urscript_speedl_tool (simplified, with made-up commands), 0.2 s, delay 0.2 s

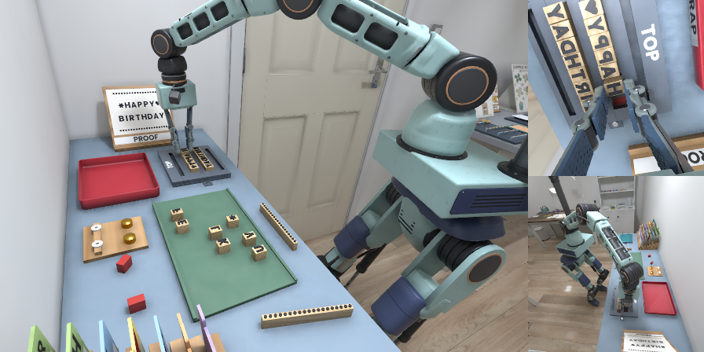R -207 376 827, 8 100 3, -88 8 -47, 23. Base. Camera 427, 4 48 87, 100 -9 0

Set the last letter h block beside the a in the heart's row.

speedl(in_tool([0.006, -0.005, 0.020, -0.19, -0.01, 0.02]), a=5)
rq_move(231)
set_base([0.000, 0.000, 0.00])
